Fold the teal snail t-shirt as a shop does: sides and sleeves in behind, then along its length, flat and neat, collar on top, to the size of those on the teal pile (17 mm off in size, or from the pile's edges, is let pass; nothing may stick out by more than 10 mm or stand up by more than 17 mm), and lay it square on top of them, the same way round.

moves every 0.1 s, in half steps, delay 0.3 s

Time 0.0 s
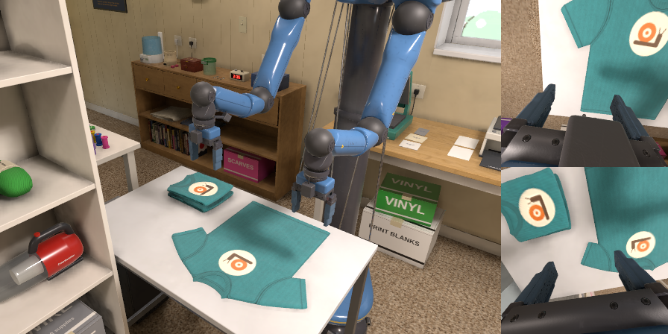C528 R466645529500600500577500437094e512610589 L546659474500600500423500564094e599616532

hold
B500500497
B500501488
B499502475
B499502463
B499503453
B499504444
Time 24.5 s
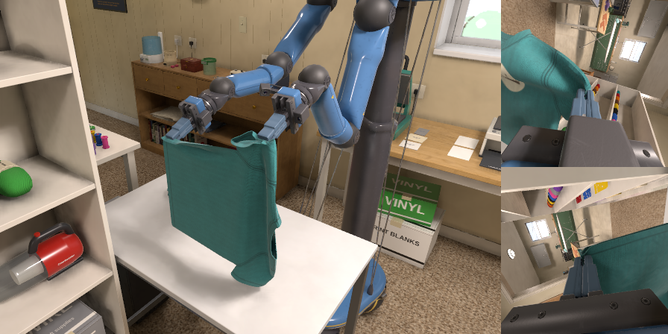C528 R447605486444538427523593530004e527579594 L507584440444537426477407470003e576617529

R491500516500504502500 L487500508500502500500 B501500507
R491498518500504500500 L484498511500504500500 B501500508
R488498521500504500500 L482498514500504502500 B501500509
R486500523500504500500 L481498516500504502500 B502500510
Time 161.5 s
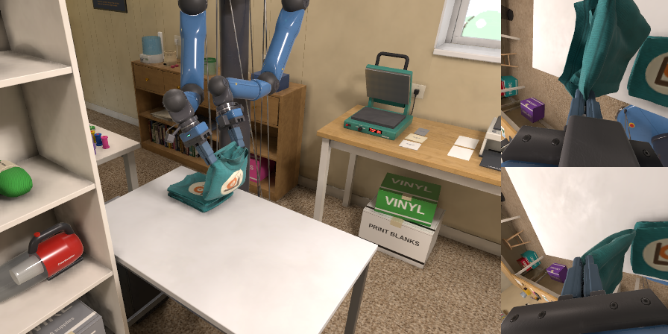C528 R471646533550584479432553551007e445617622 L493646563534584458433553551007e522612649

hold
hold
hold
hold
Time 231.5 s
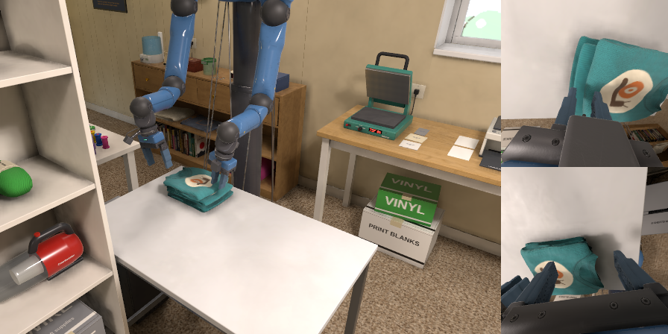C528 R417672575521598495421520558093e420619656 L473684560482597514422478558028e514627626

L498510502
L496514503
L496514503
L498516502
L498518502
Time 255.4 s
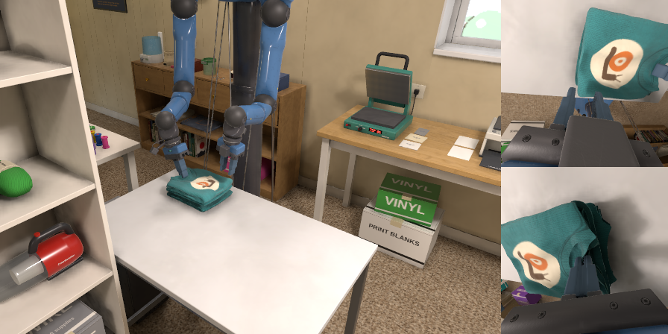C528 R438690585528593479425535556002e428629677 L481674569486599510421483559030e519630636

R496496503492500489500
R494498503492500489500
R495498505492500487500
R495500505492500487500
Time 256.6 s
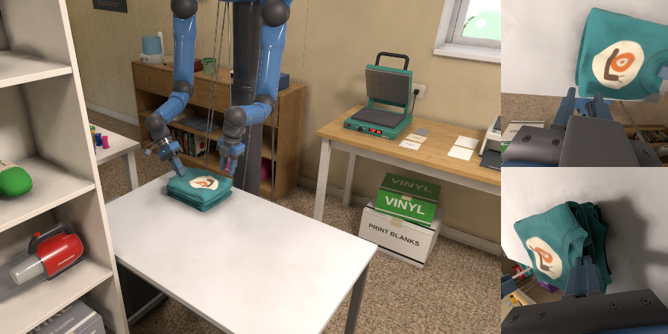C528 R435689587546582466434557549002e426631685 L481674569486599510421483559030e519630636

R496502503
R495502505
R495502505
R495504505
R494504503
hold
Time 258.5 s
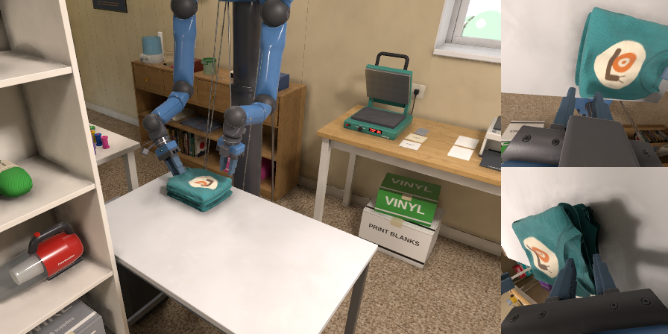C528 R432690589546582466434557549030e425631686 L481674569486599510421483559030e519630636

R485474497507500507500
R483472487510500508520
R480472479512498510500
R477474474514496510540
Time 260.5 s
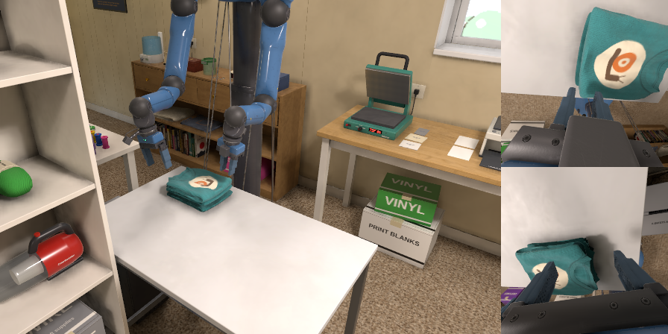C528 R417672574522597494422521559093e420619655 L481674569486599510421483559030e519630636

L459508487495500493500
L461508487495500493500
L463508487495500493500
L461508487495500493500
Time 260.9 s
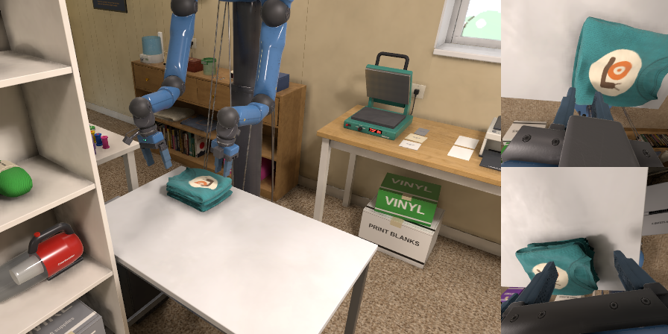C528 R417672574522597494422521559093e420619655 L475676567490599507420487559030e516630634

L461508487495500493500
L461510487495500493500
L461510487495500493500
L461508487495500493500
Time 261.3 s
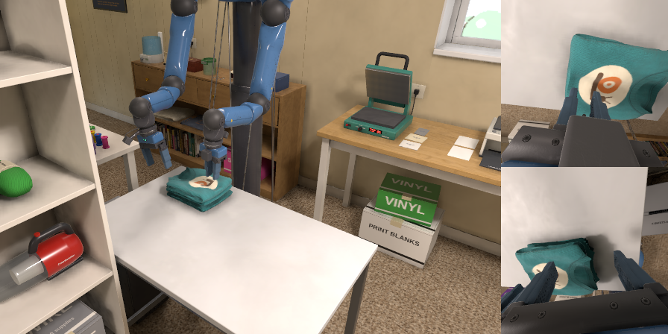C528 R417672574522597494422521559093e420619656 L466678564496600503420495559024e511628630

L463508489495500495500
L477510494495500497500
L489512498
L498516498498500498500
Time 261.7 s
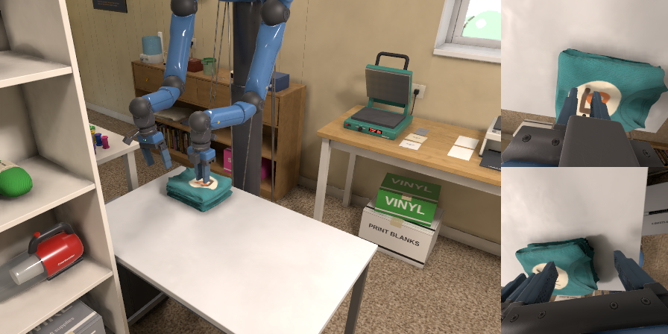C528 R417672574522597494422521559093e420619656 L458680561502600500420502559024e504625625

L498518498
L496520499498500498500
L494522499497500496500
L494520499
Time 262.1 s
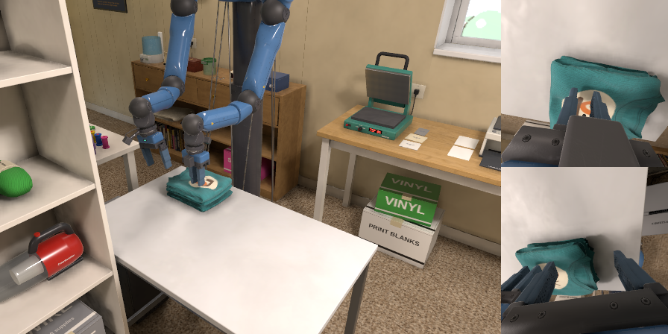C528 R417672574522597494422521559093e420619656 L454683560504600497420505559024e502624624

L495518497498500498500
L498516498
L498514498500500498500
hold
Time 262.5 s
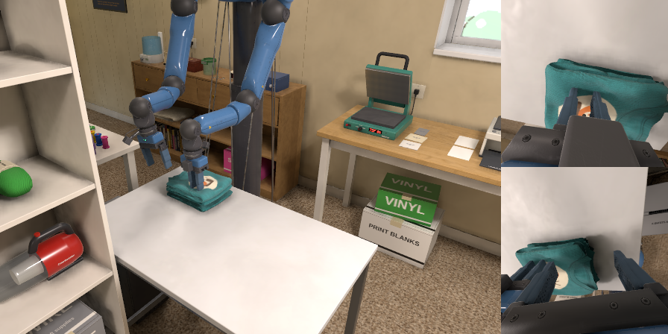C528 R417672574522597494422521559093e420619656 L453688560506600496420507559024e500623624

hold
R500500500
hold
L500502500500500500506
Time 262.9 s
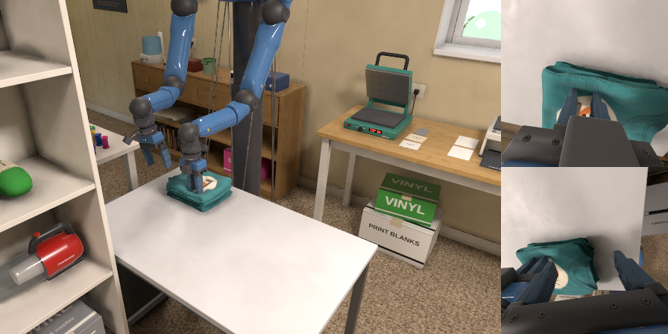C528 R417672574522597494422521559093e420619656 L453690559507600495420509559024e499622623

L502502500500500502500
L504502497501500504514
L507504495503500506500
L509504494505500505523
L509502494503500506500
L509502496503500504509
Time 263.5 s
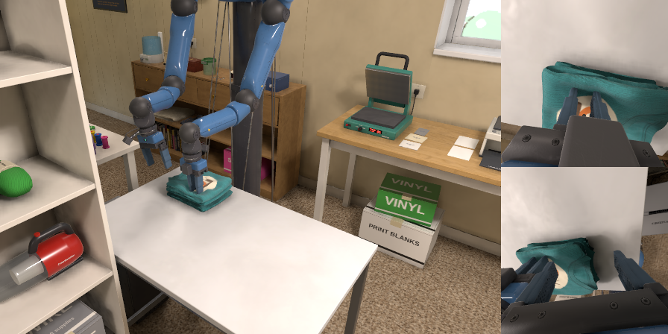C528 R417672574522597494422521559093e420619656 L453690559506600496420507559024e500622623

L509504496503500504500
L507504497503500506509
L509504496503500504500
L509504496502500502510
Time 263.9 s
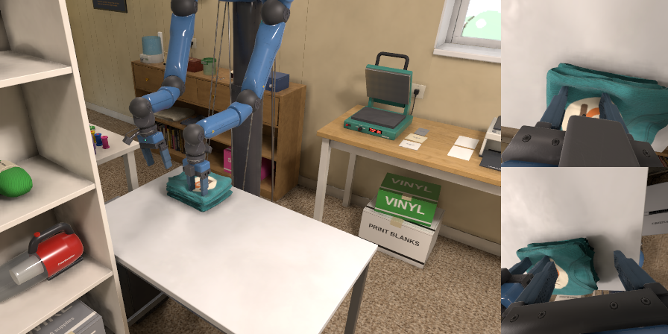C528 R417672574522597494422521559093e420619656 L455691557502600498420503559056e501623622

L511502494
L509502494502500500508
L509504496
L509502496500500500507
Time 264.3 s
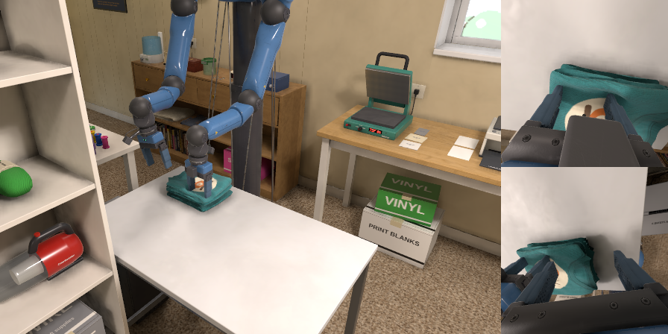C528 R417672574522597494422521559093e420619656 L456691556499600500420499559074e502623621

L509502494
L507502497500500500504
L507500497
L506502497
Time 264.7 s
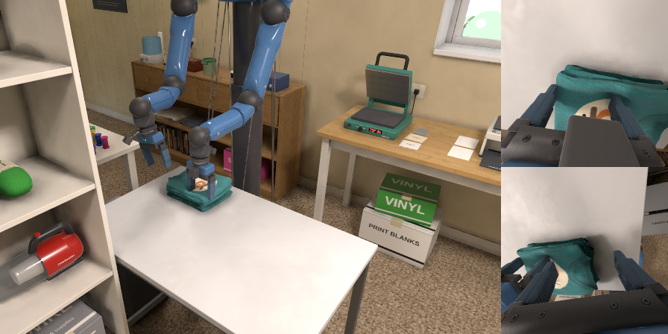C528 R417672574522597494422521559093e420619656 L458691555499600501420499559089e503622620

hold
L502500500
hold
hold
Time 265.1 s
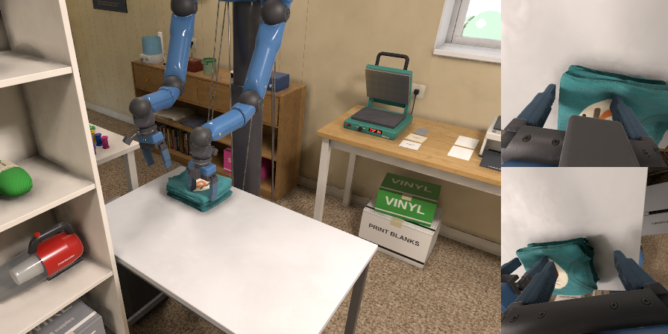C528 R417672574522597494422521559093e420619656 L459691554499600501420498559093e503622620

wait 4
R491500508498500498500 L502496500
R483500515497500496500 L502492500
R476500523497500494500 L500490500
R472498526495500495500 L498486500500500500492
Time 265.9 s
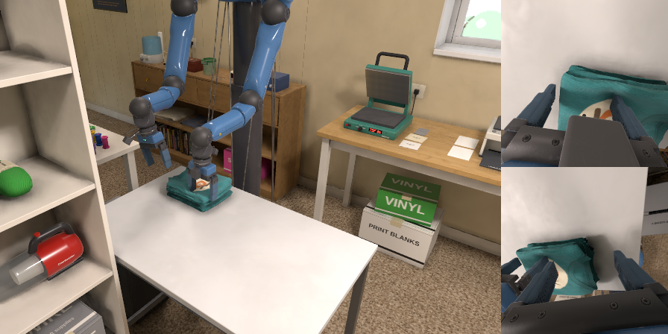C528 R417672574522597494422521559093e420619656 L459691554499600501420498559093e503622620

R471500530495500493500 L491480506
R467500533495500493500 L483476509
R467500533493500493500 L480476512498500502500
R467500531493500493500 L478476512
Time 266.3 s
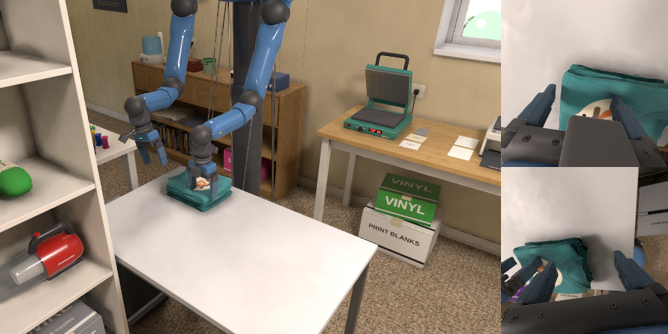C528 R412672578525596491422525558093e418621660 L459689554499600501420498559093e503623620

R469500528495500493500 L474486513500500502460
R471500528495500495500 L468494514500500502460
R474500523495500497500 L466500515501500504460
R481500518497500496500 L466500516501500504467
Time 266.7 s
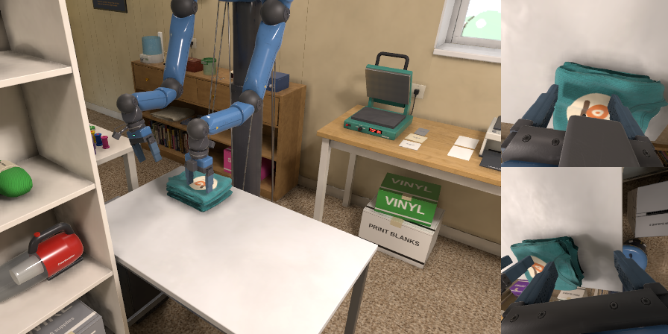C528 R405672585530594486424533556093e416624668 L455684556498600500419498559085e503623622

R490498510 L468500516
L468498516498500502500
L466498515
L468500514500500502500
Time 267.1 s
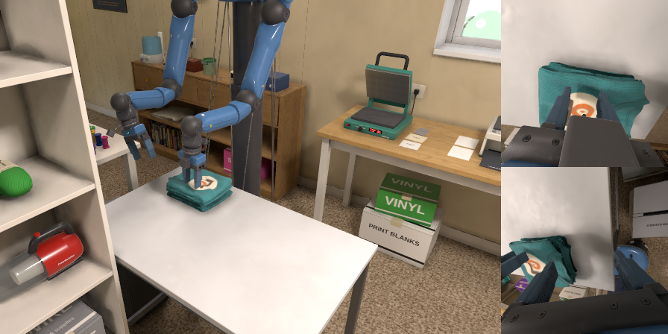C528 R399672591534593483425537555093e414626672 L448683560496600501420496559045e500622622

L481504510501500504500
L494508503
L500512500
L500514498502500502500
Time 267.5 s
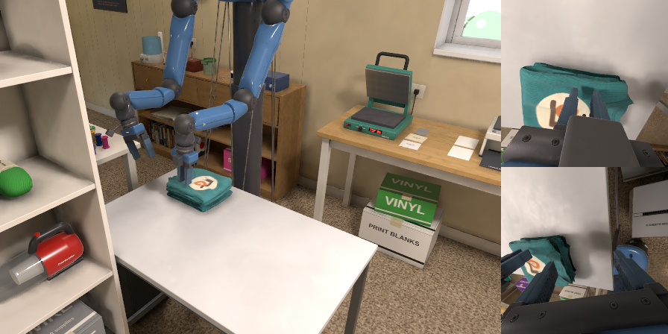C528 R399672591534593483425537555093e414626672 L441683563495600500420495559024e497621623

L500516500
L498518500500500502500
L498518500500500502500
L500516500
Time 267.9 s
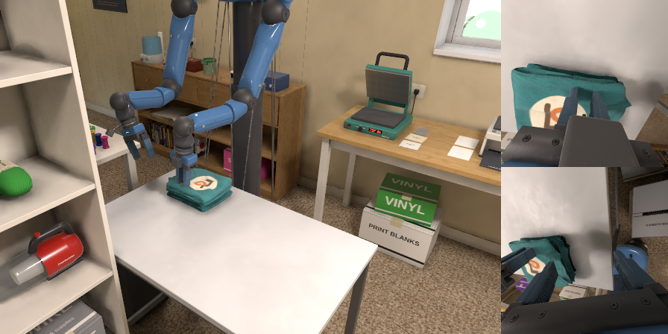C528 R399672591534593483425537555093e414626672 L440686563493600501420494559024e497621622

L500512500500500502500
L500510502
R500500500
hold
